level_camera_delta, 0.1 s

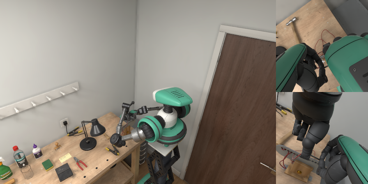R -33 1162 1360, -24 97 -1, -70 -17 69, 0, tips 18 38 106, 20 51 108, 7 46 63, -10 43 56, -22 42 51. L -58 1161 1327, 40 90 -19, 65 -42 -63, 0, tips 18 -38 106, 19 -52 108, 7 -44 70, -10 -41 62, -21 -39 57. Base. Camera 1406, 2 52 85, 100 -3 0

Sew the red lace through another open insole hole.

R500500500t500498500i500502500m500500500r500500500l501500500 L500500500500500500501t501493497i502507496m500500498r500500500l500499499 B500500500
